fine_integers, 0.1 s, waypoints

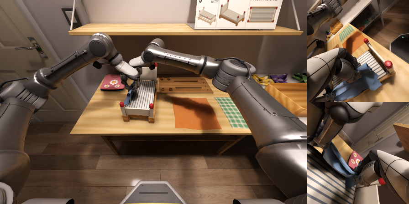R 724 119 918, 27 11 -96, 7 99 13, 0, tips 16 37 135, 26 52 135, 6 52 136, -11 51 132. L 570 124 933, 5 13 -99, 7 99 13, 0, tips 18 -45 133, 25 -59 135, 6 -57 135, -11 -54 132. Base. Head 0 45. Camera 138 1 1276, 70 0 -71, 0 -100 0
72362,11896,91845,1261,28696,1758,0,1630,3733,13491,2573,5186,13493,649,5168,13613,-1141,5131,13180,56974,12359,93257,1187,30907,2064,0,1774,-4516,13312,2500,-5923,13546,578,-5687,13486,-1087,-5416,13192,0,0,0,14,7856

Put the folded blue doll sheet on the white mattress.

72301,10549,90939,1318,28732,2097,29,1818,5469,12905,2275,4357,13205,598,4685,13348,-1141,5123,13179,56779,10763,92120,1204,30877,2461,0,1879,-5544,12914,2345,-5230,13248,609,-5348,13309,-1087,-5366,13147,-16,23,6,82,7848
